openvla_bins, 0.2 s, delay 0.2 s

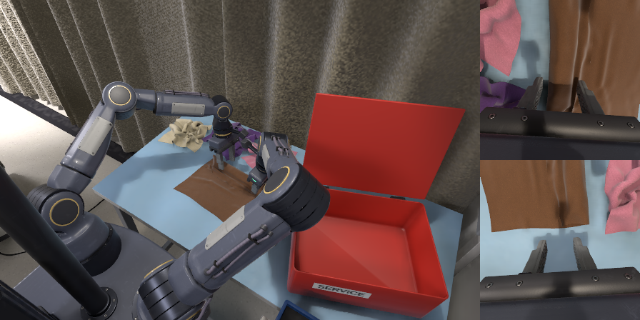R 64 81 1002, -11 54 83, 62 -62 48, 40. L -50 8 1144, 7 82 57, -62 48 -62, 53. Base. Camera 868, 0 -70 -72

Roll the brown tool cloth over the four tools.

128 128 128 128 128 128 93 128 133 132 129 128 128 122 128 128 128
